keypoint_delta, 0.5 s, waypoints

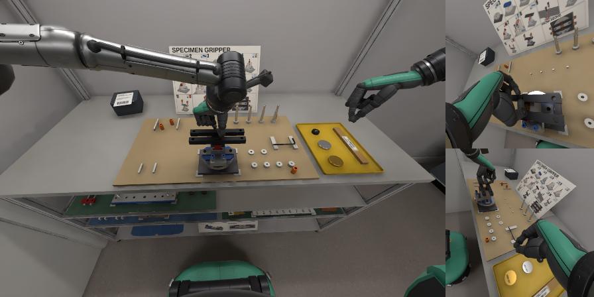R 376 253 349, -23 94 -25, -73 0 68, 0, tips 10 44 125, 21 49 124, 6 44 71, -10 41 64, -22 39 57. L -19 309 348, 3 100 -4, 51 -5 -86, 5, tips 18 -33 106, 18 -60 108, 6 -45 62, -10 -43 56, -22 -42 51. Base. Head -3 40. Camera 457, 1 74 67, 100 -1 0

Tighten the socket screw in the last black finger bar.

R500500500502500497496500503t502500500i500500500m500500500r500500500l501500499 L500500499503499496497500503t500500500i500499499m500502507r500502506l500501503 B500500500
